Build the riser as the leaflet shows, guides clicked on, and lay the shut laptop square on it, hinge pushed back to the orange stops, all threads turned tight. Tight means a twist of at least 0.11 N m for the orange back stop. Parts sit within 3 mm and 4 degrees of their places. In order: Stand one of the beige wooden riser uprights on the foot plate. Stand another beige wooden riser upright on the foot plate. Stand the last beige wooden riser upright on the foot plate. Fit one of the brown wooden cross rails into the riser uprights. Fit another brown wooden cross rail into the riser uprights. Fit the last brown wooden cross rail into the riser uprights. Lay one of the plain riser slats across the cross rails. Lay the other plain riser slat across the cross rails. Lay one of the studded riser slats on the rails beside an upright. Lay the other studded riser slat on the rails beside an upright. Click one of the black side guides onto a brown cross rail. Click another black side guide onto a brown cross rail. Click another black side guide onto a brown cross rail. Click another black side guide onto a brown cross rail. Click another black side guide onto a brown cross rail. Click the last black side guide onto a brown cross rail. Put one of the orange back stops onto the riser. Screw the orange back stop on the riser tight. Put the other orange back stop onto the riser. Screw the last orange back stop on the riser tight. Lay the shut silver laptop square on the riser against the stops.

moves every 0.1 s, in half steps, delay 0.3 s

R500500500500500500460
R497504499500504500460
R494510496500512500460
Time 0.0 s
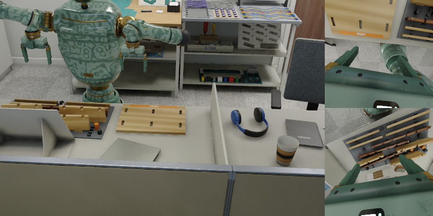C531 R352675644500600499598500482110e294624690 L464694663500600501402500518110e527660694

R488518492500522500460 L499498503
R483528488500530500461
R476540482500542500500
R471548476500552500500
R466558474500562500500
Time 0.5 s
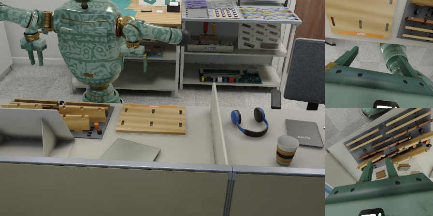C531 R349679642500600500595500468026e293626689 L464694663500600501402500518110e527660694

R462564469498568501500
R459568468501572502500
R459568468501574502500
R462564471498570501500
R466558474498562501500
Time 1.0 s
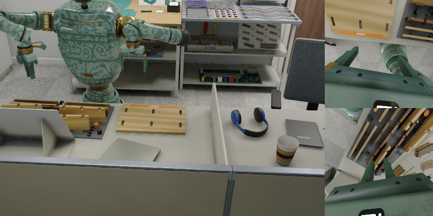C531 R340695634500600500562500421026e290637687 L464694663500600501402500518110e527660694

R472548478498552501500
R478538481498542501500
R483528486498532501500
R488518492498520501500
R494510496500512500500
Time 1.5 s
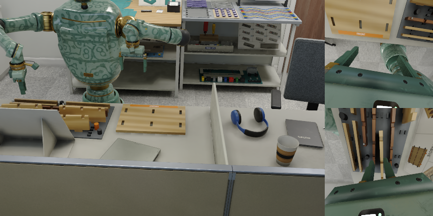C531 R332709627500600500512500401026e289646686 L464694663500600501402500518110e527660694

hold
hold
hold
hold
hold
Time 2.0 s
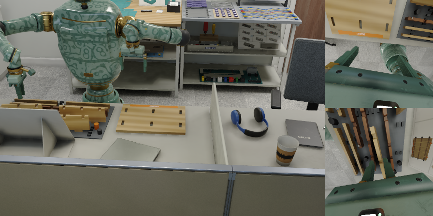C531 R330712626500600500501500400026e289648685 L464694663500600501402500518110e527660694

hold
R499496503
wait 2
R500504500
R500524500
R500544500
R500556500
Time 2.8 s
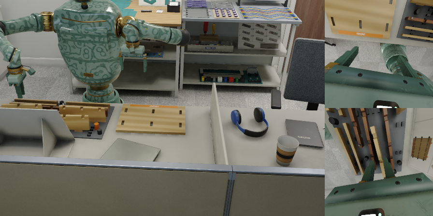C531 R330712626500600500501500400026e288648685 L464694663500600501402500518110e527660694

R500558500
R499558503
R499556503
R499552503
R500544500
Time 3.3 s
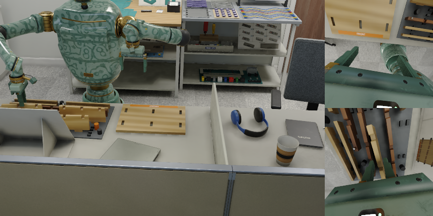C531 R330726626500600501502501400026e289656684 L464694663500600501402500518110e527660694

R500524500
R501508502
hold
hold
R500498500500500500474
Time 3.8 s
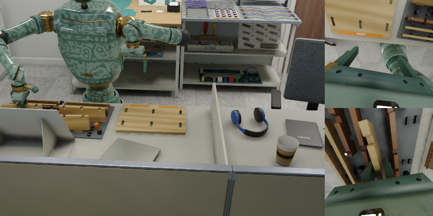C531 R330736626500600500501500400026e290661684 L464694663500600501402500518110e527660694

hold
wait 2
R501494502
R501474502
R504448500500502500500
R515430500500514500500
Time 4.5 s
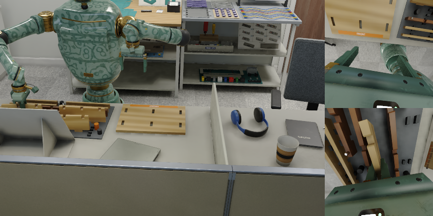C531 R330736626500600500501500400012e290661684 L464694663500600501402500518110e527660694

R530426499500528500500
R547438498503540501500
R560454497504550500500
R565462497504554500500
R565464499504556498500
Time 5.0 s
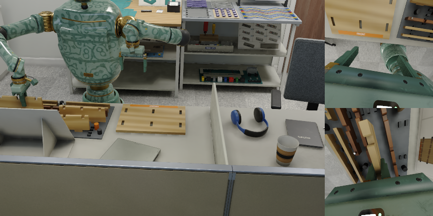C531 R336720626500600501483501401012e292653682 L464694663500600501402500518110e527660694

R565464499504556498500
R566464496504556498500
R566462496503554497500
R565464497501554497500
R556468498501548497500
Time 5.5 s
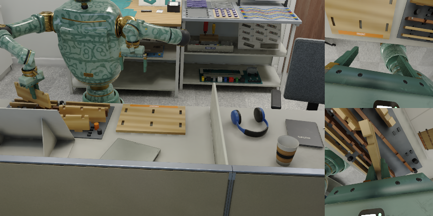C531 R352711625503600505440505420012e303651676 L464694663500600501402500518110e526660694

R547472498501542497500
R535478499501530497500
R523486498502520499500
R511492499
hold
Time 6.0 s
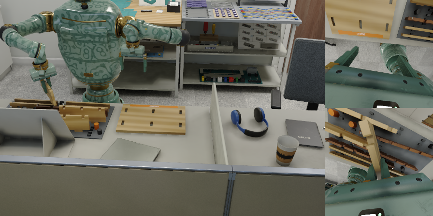C531 R367703624508600504412509454012e311649673 L464694663500600501402500518110e526660694

hold
hold
B500502501
B500507504
B500515507
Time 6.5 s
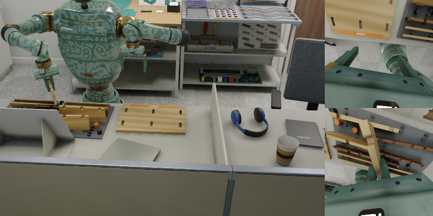C531 R369702624508600504409509459012e312649673 L464694663500600501402500518110e527660694

L504500500 B500523511
B500530515
B500537519
B500543522
B499549524
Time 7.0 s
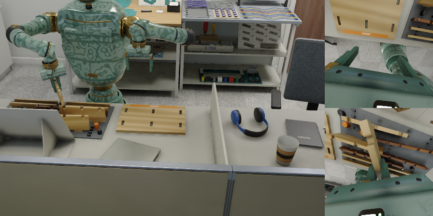C531 R382702621508600505411510456012e324649668 L476694664500600501401500515110e538660696

R503498501 B499553526
B499556528
B499558529
B499559530
B499559530
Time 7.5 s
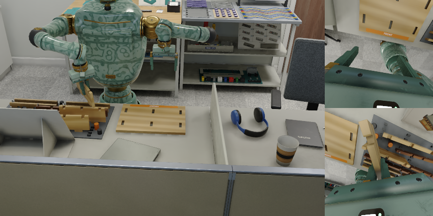C531 R421702616508600506415509448012e359649658 L511694667500600501400500506110e569660705

B499558529
B499555527
B500551525
B500546523
B500540520
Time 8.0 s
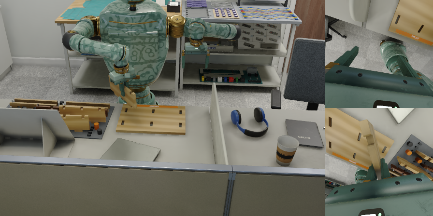C531 R467702615507600506421509439012e401649650 L551694675499600501400499495110e604660720

B500534517
B500527514
B500520510
B500512506
hold
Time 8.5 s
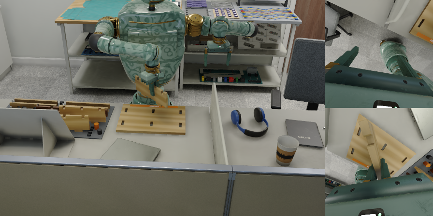C531 R497702617506600507426509434012e429649647 L577694683499600501401499488110e627660731

hold
hold
hold
hold
hold
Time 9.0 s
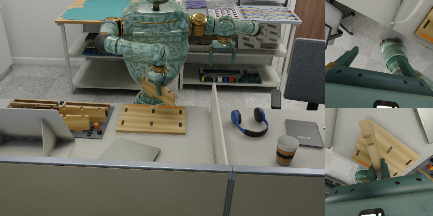C531 R501702617507600507426509433012e433649647 L580694684500600501401500487110e630660733

hold
R508506503500508500500
R518516505502516499500
R528526507502526499500
R537536509501534497500
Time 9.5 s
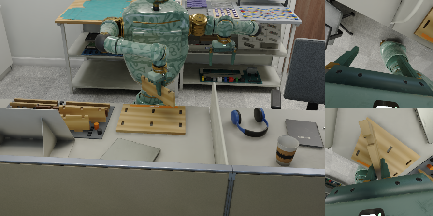C531 R502703618507600507425509435012e433649646 L580694684499600501401500487110e630660732

R550546512501542497500
R556552512500550496500
R559554513500552496500
R557554513500550496500
R549548511498546496500
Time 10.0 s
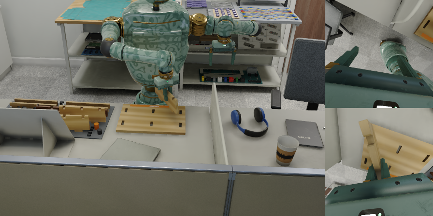C531 R513713620511599506407512464012e440658647 L580694684500600501401500487110e630660732

R541540508498538496500
R529528506499528498500
R519516507499518498500
R509506505
hold
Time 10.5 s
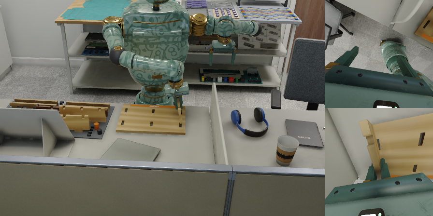C531 R525726622515599501401515501012e449668649 L580694684500600501401500487110e630660732

R500498500
hold
R500500500
R498512501500502500500
R499524503
R496524502
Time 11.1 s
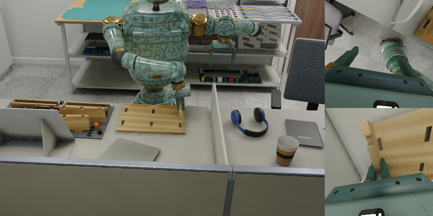C531 R527727623516599500401516505012e450669649 L580694684499600501401500487110e630660732

R495518503
R495512503
R498510501
R498506501
R498504501
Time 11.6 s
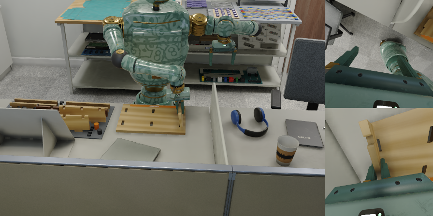C531 R526732623515599500401515505012e450672650 L580694684499600501401500487110e630660732

R496504502
R492504502
R490504502
R490504502
R496504500501500506500
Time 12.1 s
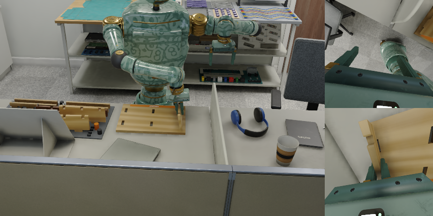C531 R526733623516599500401516506012e449673650 L580694684499600501401500487110e630660733

R500504500501500511500
R502502499499500518500
R504502498499500518500
R504502498500500515500
R505504497500500513500
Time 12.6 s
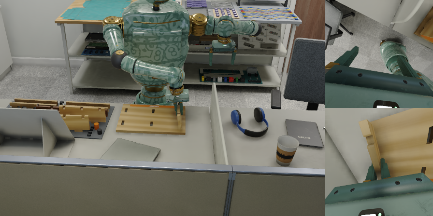C531 R525734623512599500401512505012e453672650 L580694684499600501401500487110e630660733

R504508498
R502510499
hold
hold
hold
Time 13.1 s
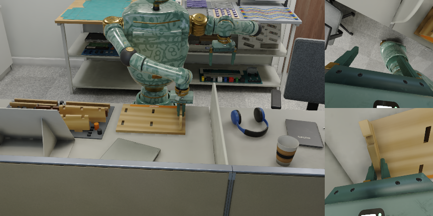C531 R526736623500600501400500505012e461671653 L580694684499600501401500487110e630660732

R499504498500500500514
hold
R500502500500500500500
hold
R501486502
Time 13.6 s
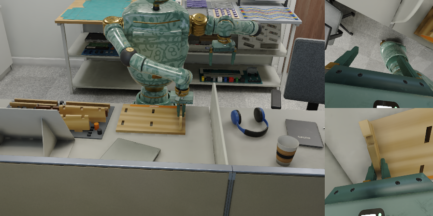C531 R526737623500600500400500505026e461671653 L580694684499600501401500487110e630660732

R501462502
R496436500
R489418501500496500500
R463428501500486500500
R428460502500472500500
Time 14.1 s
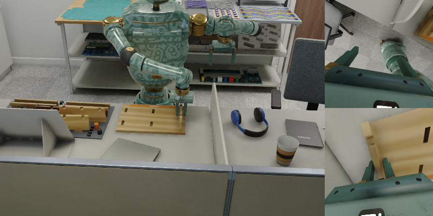C531 R526730623500600500400500505026e460666652 L580694684499600501401500487110e630660732

R401486499503464501500
R392496499503462501500e391496484
R393496501503460501500
R391496502503458501500
R390496500503460501500
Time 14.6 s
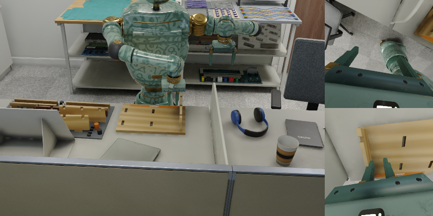C531 R510719622500600500401500484026e438659646 L580694684499600501401499487110e630660733

R390494500500460500500
R391494502500460500500
R391496502503458501500
R393496501503460501500
R392496499503460501500
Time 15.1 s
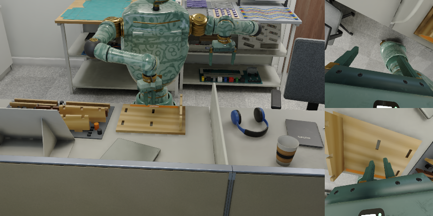C531 R482718622501600499414500449026e411656649 L580694684499600501401499487110e630660733

R392494499501460502500
R391496502501458502500
R391496502500458500500
R392494499502460499500
R394494498503460501500
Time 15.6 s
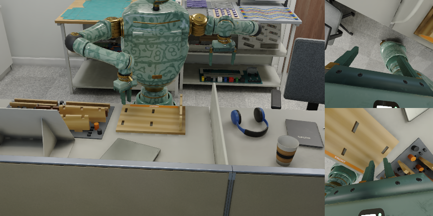C531 R453717621500600500438500421026e388652660 L580694684499600501401499487110e630660733

R394494500501460502500
R399496500500462500500
R408496501500466500500
R425496499501472502500
R447496500501480502500
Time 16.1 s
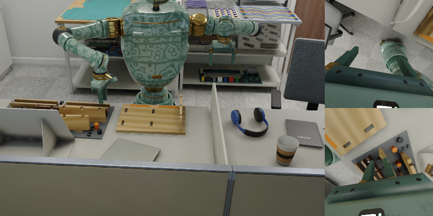C531 R425715621500600500472500404026e372651674 L580694684499600501401499487110e630660732

R470498501501488502500
hold
hold
R500498500
hold
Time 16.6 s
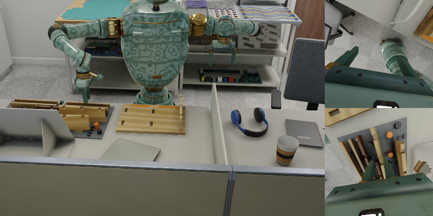C531 R410715621500600500491500400026e368651680 L580694684499600501401500487110e630660732

R499510498
R499530498
R499546498
R499552498
R500552500
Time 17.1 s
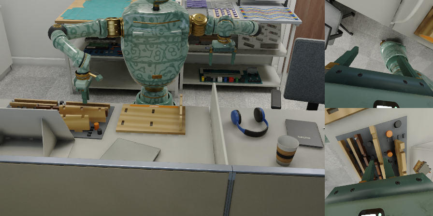C531 R409718621499600500491500400026e368652679 L580694684499600501401500487110e630660732

R499550503
R499546503
R500542500
R500530500
hold
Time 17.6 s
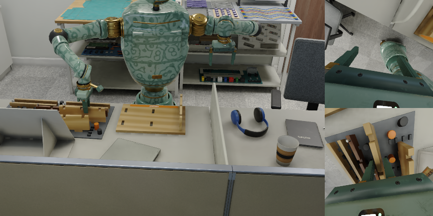C531 R409731620499600501491501400026e369657678 L580694684499600501401500487110e630660732

hold
hold
R500500500500500500474
hold
hold
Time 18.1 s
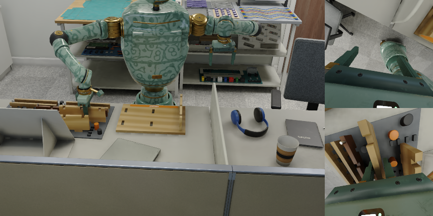C531 R409735620499600500491500400026e370658677 L580694684499600501401500487110e630660732

hold
R501486502
R501464502
R507436501500502500500
R516414501500508500500
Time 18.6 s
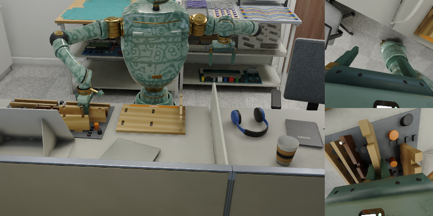C531 R409735620499600501491501400012e370658677 L580694684499600501401500487110e630660732

R537418503502520499500
R563442504504536500500e524474471
R586470505504546500500e537484456
R595490505504550500500e544496451
R598500508505552497500e544506453
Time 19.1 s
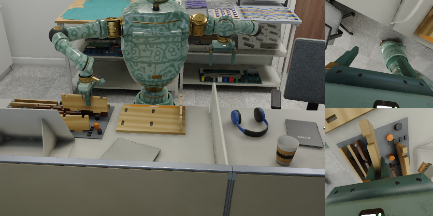C531 R417717621500600502476502403012e371652676 L580694684500600501401500487110e630660732

R598500508505554496500
R600500507503554497500
R599502505503554497500
R599502505502554495500
R599502505502554495500
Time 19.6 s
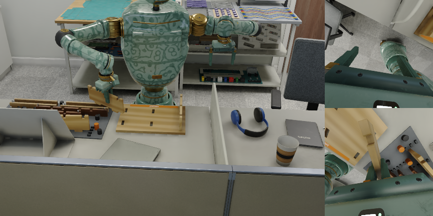C531 R443716623504600506433507426012e383653663 L580694684500600501401500487110e630660732

R599502505502552495500
R599502505502552495500
R599500505500554496500
R598502503499554494500
R585516503499546494500
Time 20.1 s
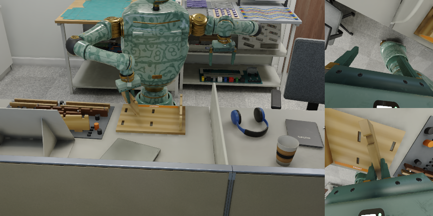C531 R470717624511599505406512467012e399658654 L580694684500600501401500487110e630660732

R564542501498536496500
R540556501498522496500
R518556501499510498500
R504538500
R500518500
